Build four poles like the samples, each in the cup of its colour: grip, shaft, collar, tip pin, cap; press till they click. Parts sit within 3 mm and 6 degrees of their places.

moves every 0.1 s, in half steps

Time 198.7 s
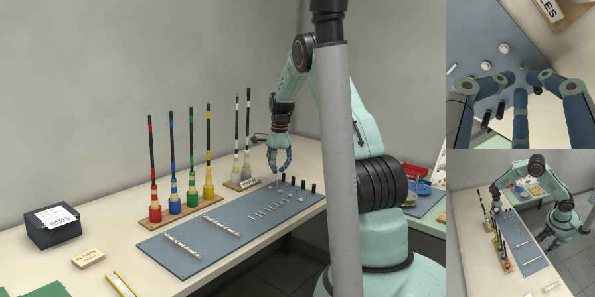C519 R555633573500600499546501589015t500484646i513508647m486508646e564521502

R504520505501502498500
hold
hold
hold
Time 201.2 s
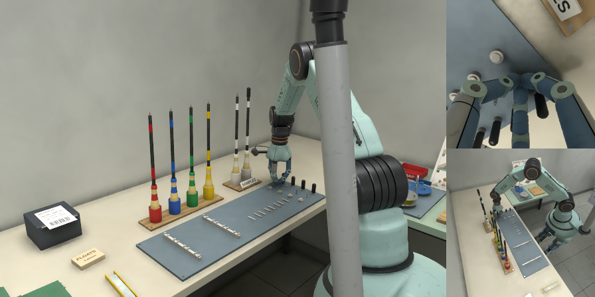C519 R556645573500600500546500589001t500491646i507504647m493504646e564526507

hold
hold
R501478498i496498498
R498454496500498500500
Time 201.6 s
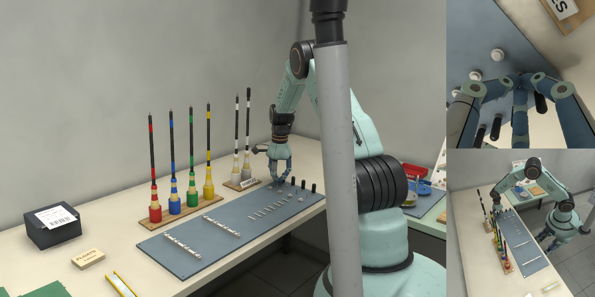C519 R556642573500600500546500589001t500491646i507504646m492504646e564525506

R485436490500492500500
R468424483500482500500
R453412477501474498500i496497498m505497498
R440400471501468498500
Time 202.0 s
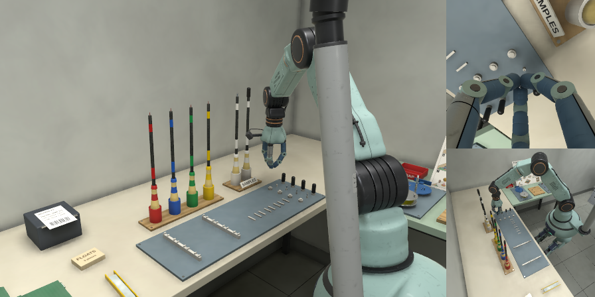C519 R548624569501600501532499595001t500491646i507504647m492504646e563517497

R435394468501464498500t500504498i495497497
R435396468501464498500i494497497m506497497
R431396470500464500500
R428396470500462500500m506496497
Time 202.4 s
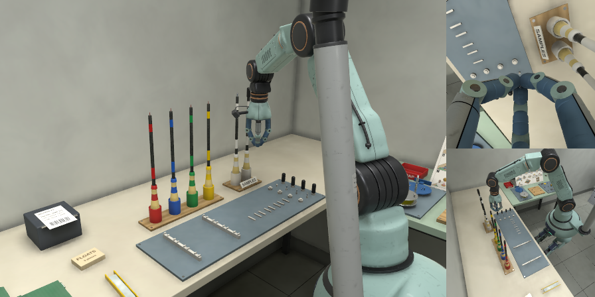C519 R533601563501600503505497600001t500491646i507503647m492504647e560509485

R430398472501462498500
R430400472501462498500
R427398472498462499500
R426400474498462499500
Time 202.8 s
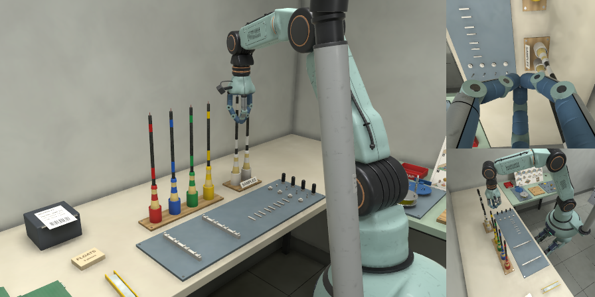C519 R517578556502600504476497597001t500491646i507503647m492504647e558506479

R423404474498460499500
R422408473498458499500
R423418474498460499500
R429434476497464501500
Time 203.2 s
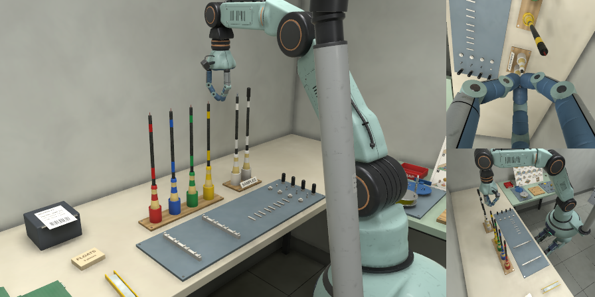C519 R501559551502600504448498585001t500491646i507503647m492504647e552509479

R440460478496470502500
R454488483498476503500
R472510491499486502500
R489522498
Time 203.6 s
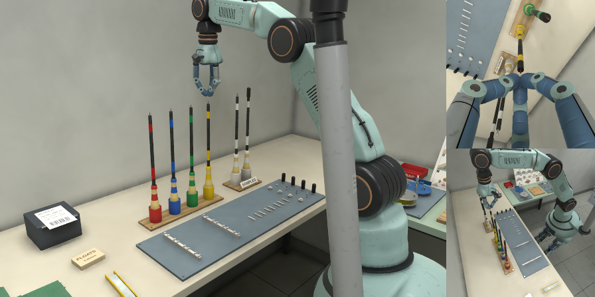C519 R492557548500600502436498577001t500491646i507503647m492504647e547512481

R498518499499498502500
hold
hold
hold
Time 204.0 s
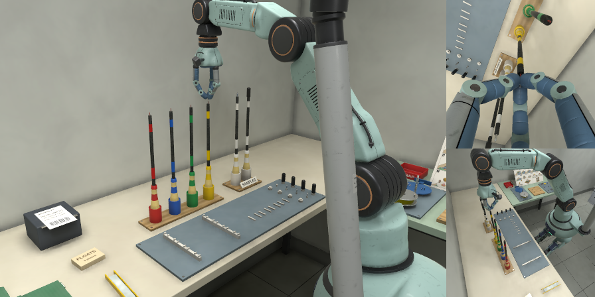C519 R492558548500600502436498576001t500491646i507503647m492504647e547512481

R501504503
R499508504
R498512503
R499510502
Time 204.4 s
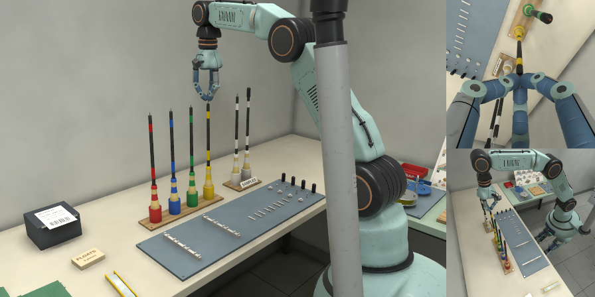C519 R492560548500600502436498576001t500491646i507503647m492504647e547512481

R500506500
hold
hold
R500502500t500506497i493495495m508496495
R500506500t500507496i491494494m510494493
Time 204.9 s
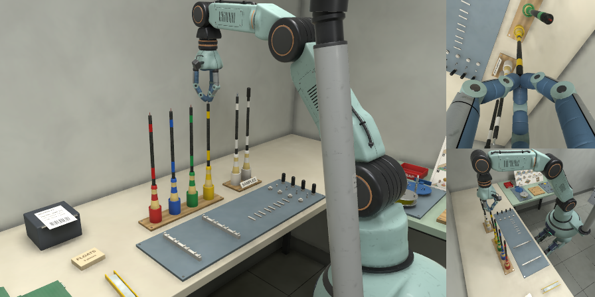C519 R492561548500600502436498576000t500491646i507503647m492504647e547512481

R500506500
R500506500m509494494
R500508500i490496495
R500508500
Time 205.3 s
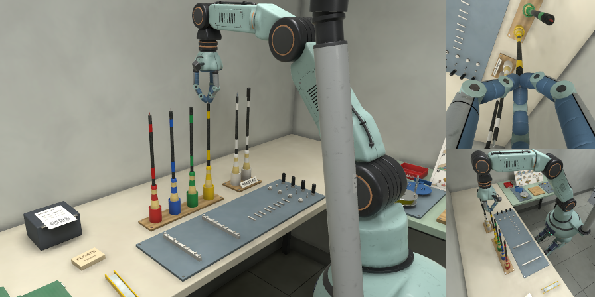C519 R492562548500600502436498576000t500491646i507502646m493503646e547512481

R500508500
R499508502
R499510502
hold
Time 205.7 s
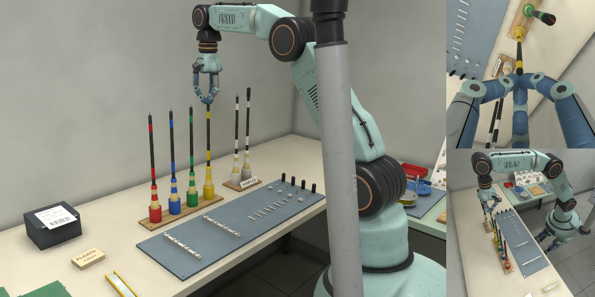C519 R492563548500600502436498576000t500492646i507503646m493503646e547512481

R500506500
hold
hold
R499502502t500505498i493496496m506496497
R501500503t500502499i497499499m502499499
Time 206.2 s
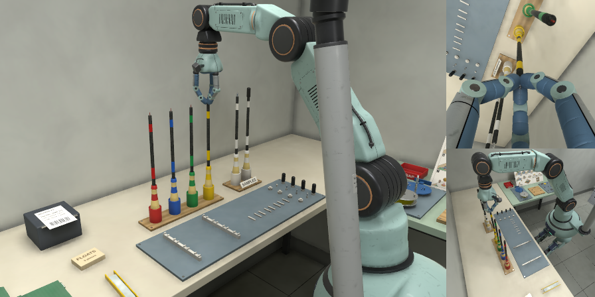C519 R492563548500600502436498576000t500491646i507503646m493504646e547512481

R502498501t500499500i501501500m499500500
R500496500t500497500i503502500m498501500
R498480499t500495500i504502500m496502500
R500466500500502500500t500493500i507504500m495503500
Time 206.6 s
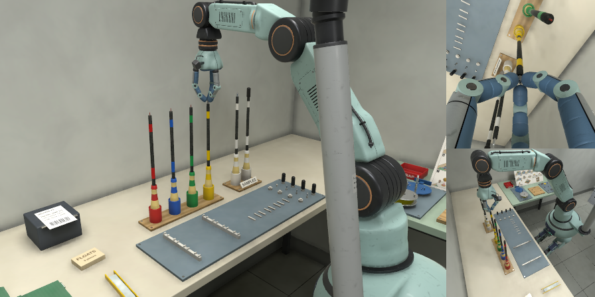C519 R492559548500600502436498577007t500488646i510505647m490505646e547512481

R510466507503508499500t500496500i505503500
R523476516504514501500t500498501
R541498525505524503500
R557522529505532503500
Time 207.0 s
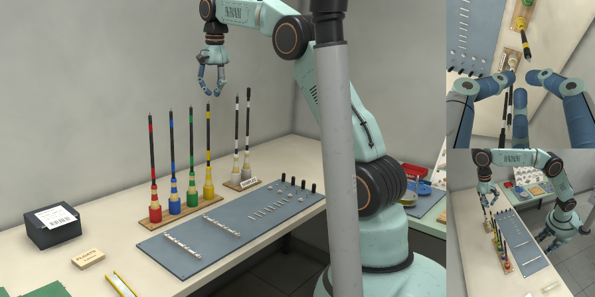C519 R497556551499600505445496583015t500484647i514507647m487507646e550511481

R573548528503534502500
R583572528499534502500
R585586524497532501500
R583592520497532501500
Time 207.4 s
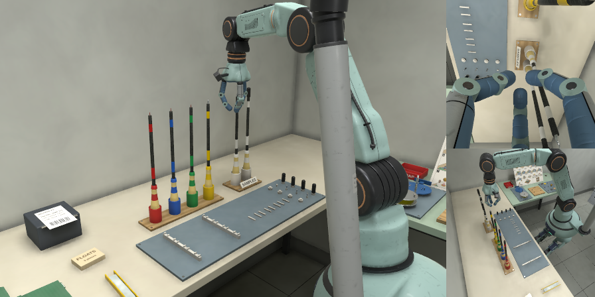C519 R517573558499600505470495595015t500484647i514507647m487507646e557506478

R585596517497532501500
R584594516496530499500
R584596516496530499500
R581598516498532499500
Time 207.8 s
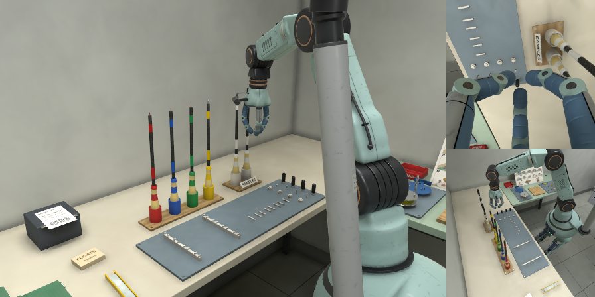C519 R535594561499600502493498600015t500484647i514507647m487507646e562506480

R579598515498532499500
R580600514497532498500
R578598514498534499500
R576598516498534499500
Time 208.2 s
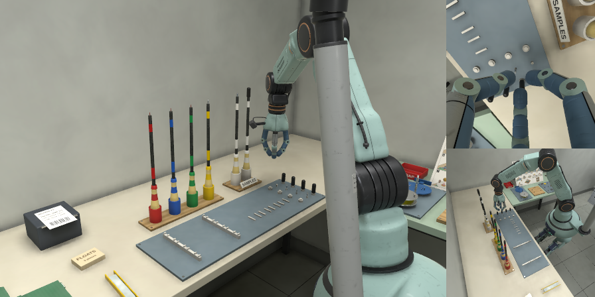C519 R552616564500600500519500598015t500484647i514508647m487507646e564510488

R569592513498530499500
R558586511500524500500
R539572507501518498500
R521556505501510498500
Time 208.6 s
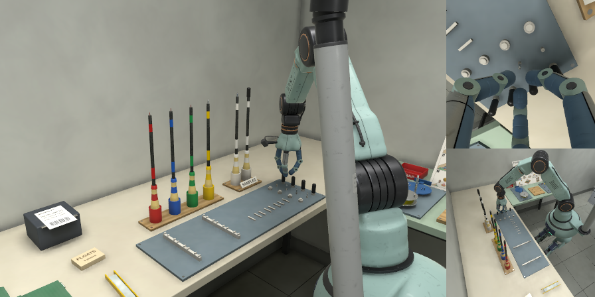C519 R563634566500600499535501594015t500484647i514508647m487507646e567516498

R507530500
hold
hold
R500500500
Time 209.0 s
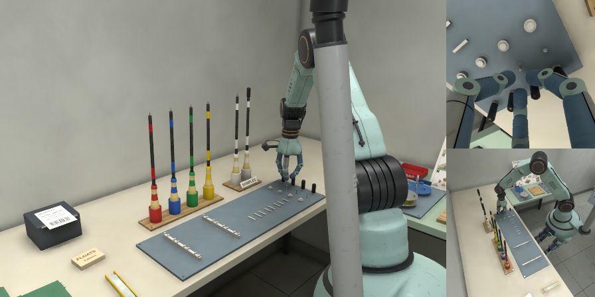C519 R564636566500600499535500593015t500484647i514508647m487507646e567518499

R500502500
R500512500
R498524499
R498532499
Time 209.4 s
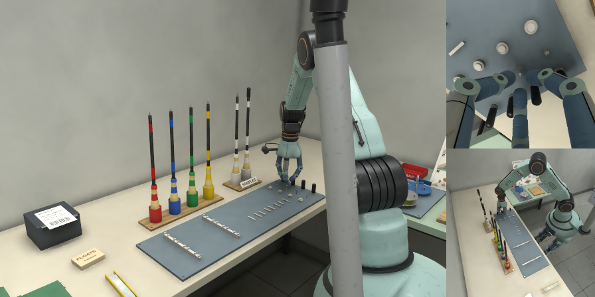C519 R564640565500600499535501594015t500484647i514508647m487507646e567519501

R500530500
R500526500
R500520500
R500510500
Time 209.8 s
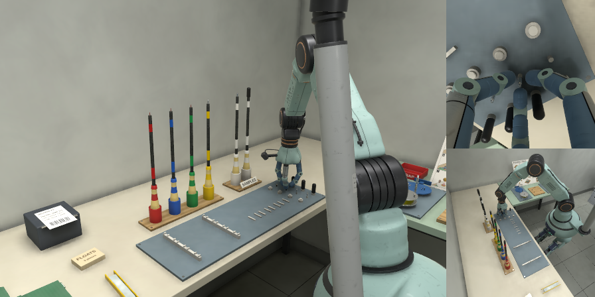C519 R564645565500600499535501594015t500484647i514508647m487507646e567521503

hold
hold
Rt500506500i495498500m504498501
hold
Rt500506500m504498500
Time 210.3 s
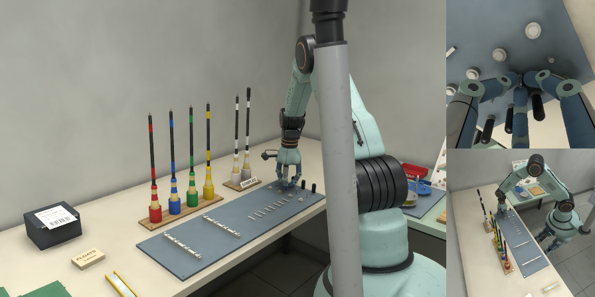C519 R564645565500600499535500594007t500489647i510506647m489506647e567522503

Rt500506500i495497500m506497500
Rt500506500i495497500
Rm505497500
Rt500503498i497498498m504498497
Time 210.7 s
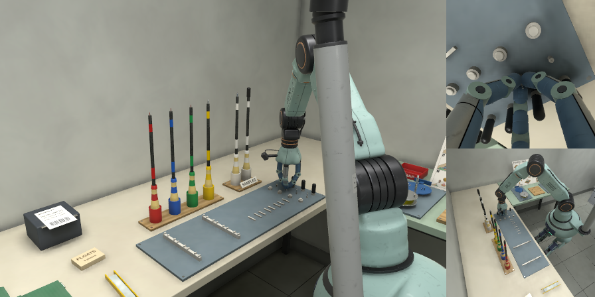C519 R564645565500600499535500594001t500493648i508505648m492505648e567522503

Rt500506496i493496495m508495494
hold
Rm507496496
Rt500505497m507497496
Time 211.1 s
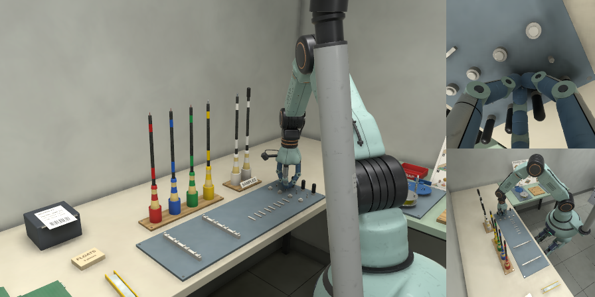C519 R564645565500600499535501594000t500493647i508504647m492504647e567522503

hold
hold
R501480498
R499460497
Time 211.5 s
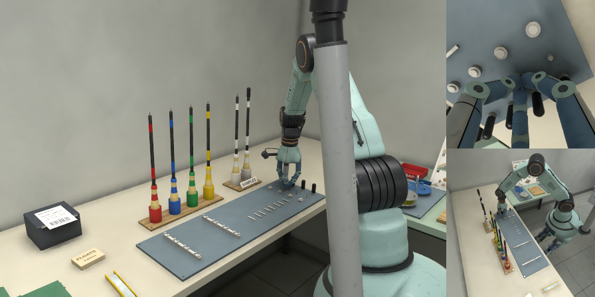C519 R564642565500600499535500594000t500493646i508504647m492504647e567521503

R487448491500494500500
R471442485498486499500
R453432477498478499500
R440422471498472499500
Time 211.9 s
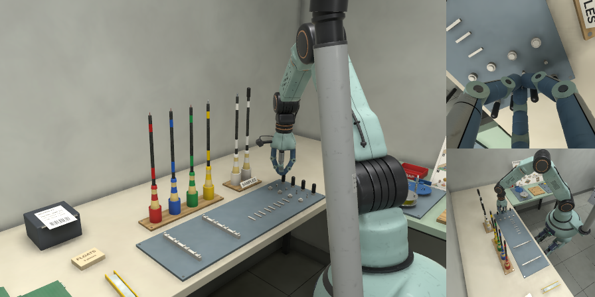C519 R556628561501600499523501597000t500493646i508504647m492504647e565514495

R432416465497468501500
R425414464497464501500
R425416464497464501500
R425416464497466501500
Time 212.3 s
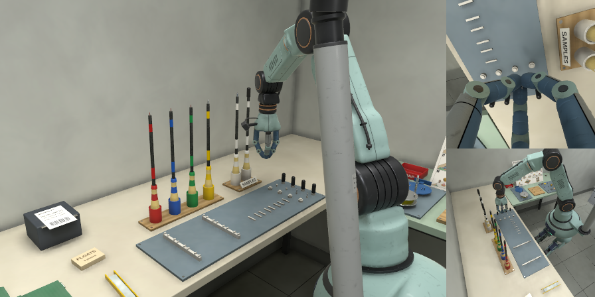C519 R542612555501600499500501600000t500493646i508504647m492504647e562507483

R424416463497466501500
R423416464498466499500
R423418464498466499500
R423416464497466501500
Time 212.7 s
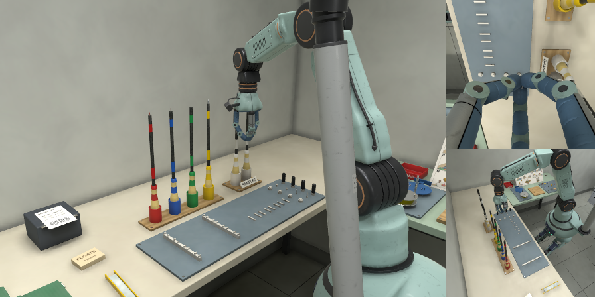C519 R523591546503600498471503596000t500493646i508504647m492504647e560503474

R422418466497468501500
R420418468497468501500
R419418469499470502500i493498496m507497496
R418420471499474502500
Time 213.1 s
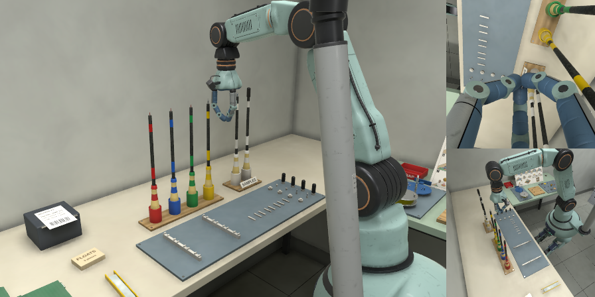C519 R505572539503600498450503587000t500493646i507504646m492504647e557503471

R414422473502474501500
R414426477502474501500
R418440485502474504500
R425456493502476504500
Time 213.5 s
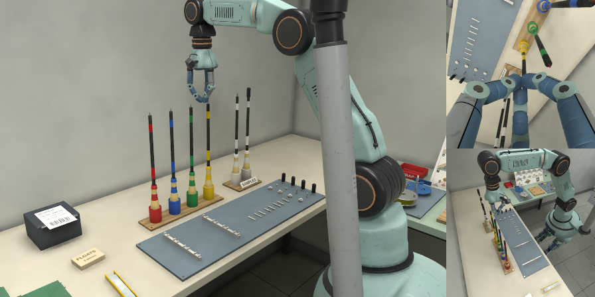C519 R487557535502600501434501575000t500494646i507505646m492504647e549507474

R440476495502478504500
R455494498502482504500
R476512500
R492522502
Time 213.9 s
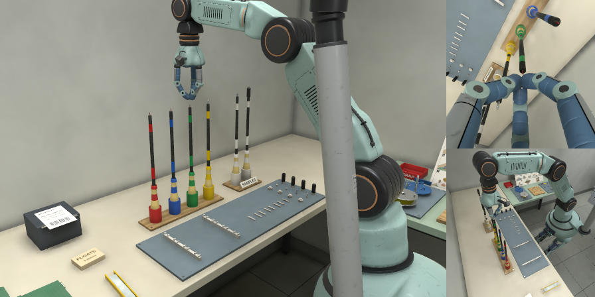C519 R479557534500600502427499568000t500494646i507505646m492504647e542512477

R499516502t500504498m508498496
R500506500
hold
hold
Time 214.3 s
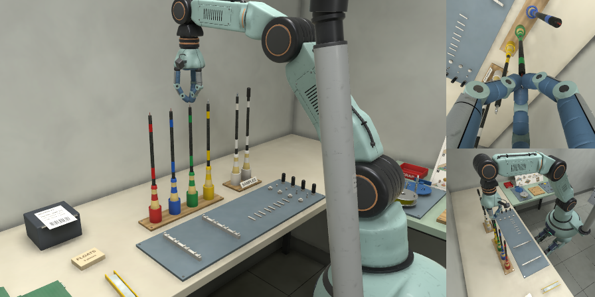C519 R479558534500600502427499568000t500493646i507505646m492505647e543512476

R500500500500498500500
hold
hold
R500504500
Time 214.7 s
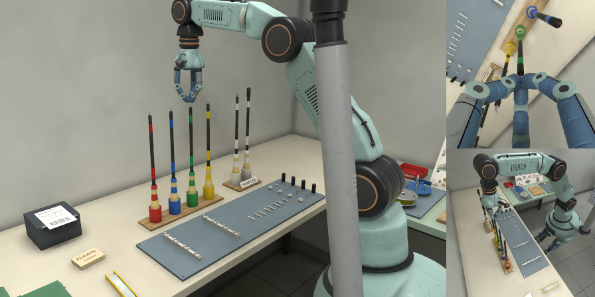C519 R479558534500600502426499567000t500493646i507505646m492505647e543512476

R499510502
R499512502
R499510502
hold
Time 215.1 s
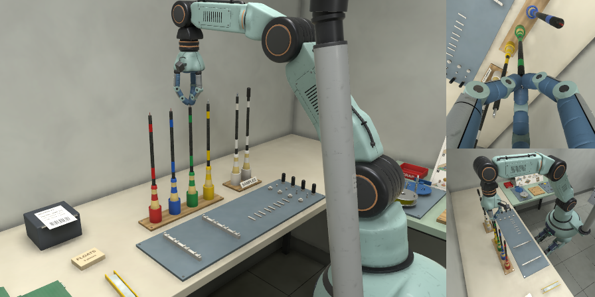C519 R479560535500600502426499567000t500494646i507505646m492505647e543512476

R500502500
hold
hold
R500502500t500505497i491495495m509495495
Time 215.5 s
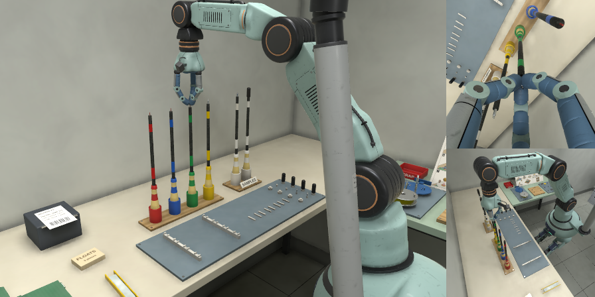C519 R479561535500600502426499567000t500494646i507505646m493505647e543512476

R500506500t500507497i489494494m511494494
R500506500
R500506500
R500508500i489495494
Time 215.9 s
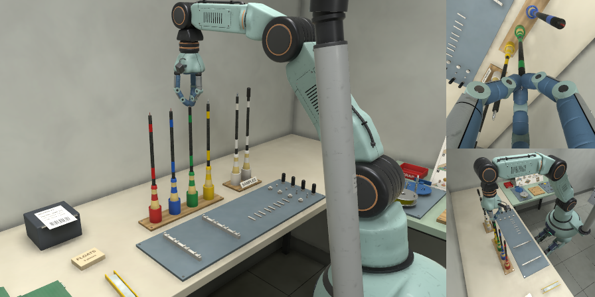C519 R479562535500600502426499567000t500494646i507504646m492504646e543512476

R500508500
R500508500
R500508500
R499508502
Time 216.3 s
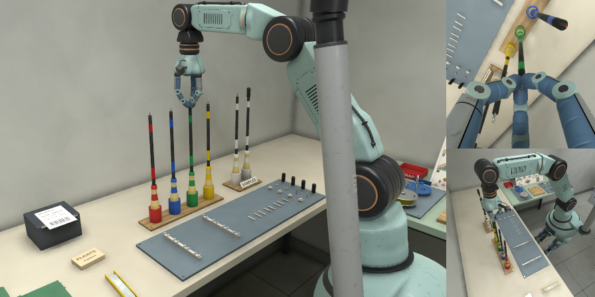C519 R479563535500600502426499567000t500494646i507504646m492504646e543511476

R497508501
hold
R500506500
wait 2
R500502500t500505497i492497495m509496495
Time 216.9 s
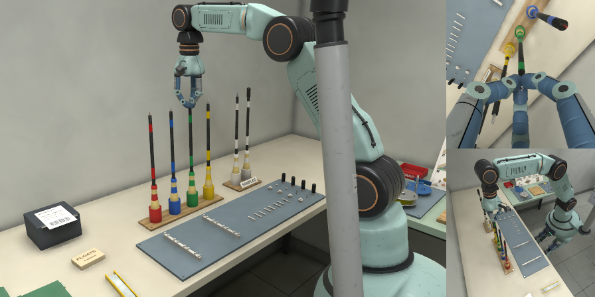C519 R479563535500600502426499567000t500494646i507504646m492504646e543511476

R500498500t500502499i497499498m503499498
Rt500499500i501500500m499501500
R500496500t500497500i503501500m497502500
R500480500t500495500i504502500m496502500
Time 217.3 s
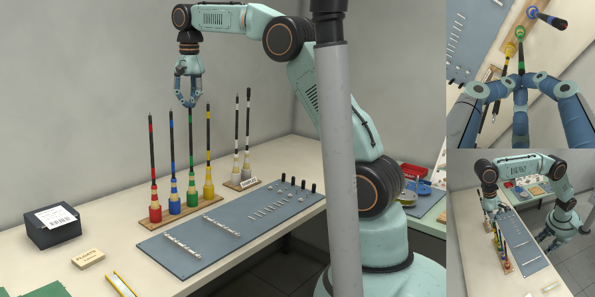C519 R479562535500600502426499567003t500493647i509505646m491505647e543511476

R502464501t500490500i507504500m493504500
R513464502500504500500t500492500i504503500m496502500
R529474503500508500500t500495500
R553494507499514502500
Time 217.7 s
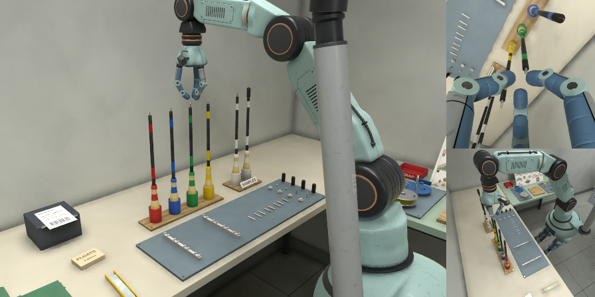C519 R482556535500600502428499569016t500484646i514508646m486508647e544511476

R574516512497520501500
R590542518497526501500
R596562522497532501500
R600574524498534499500
